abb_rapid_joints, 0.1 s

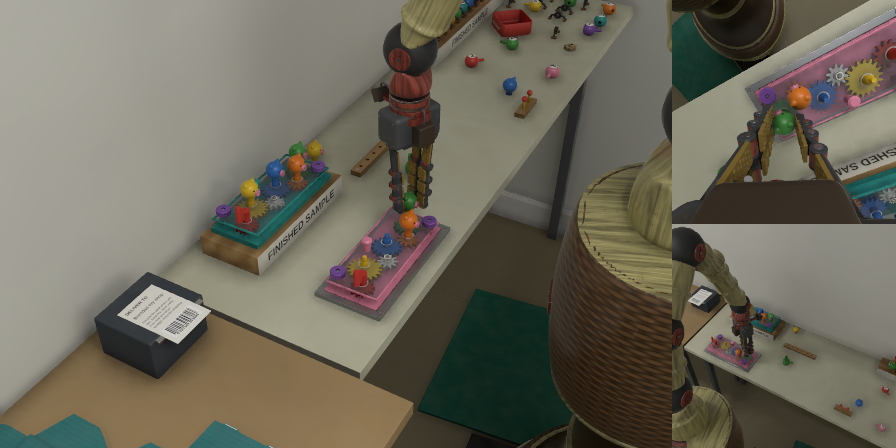R joints 10 15 21 120 2 25 -152, 470 -47 80, -2 -1 -100, 63 77 -2, 28. Torso joints 214. Base. Camera 247 1080 931, 23 -75 -62, -96 -28 -2
MoveAbsJ [9.7,15.0,20.9,119.7,2.3,24.5,-152.4], vmax, fine, tool0;
g_MoveTo 27.9;
Set_torso [213.7];
Set_base [0.0,0.0,0.0];

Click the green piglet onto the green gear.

MoveAbsJ [9.5,15.4,21.2,119.5,2.4,24.0,-152.4], vmax, fine, tool0;
g_MoveTo 18.3;
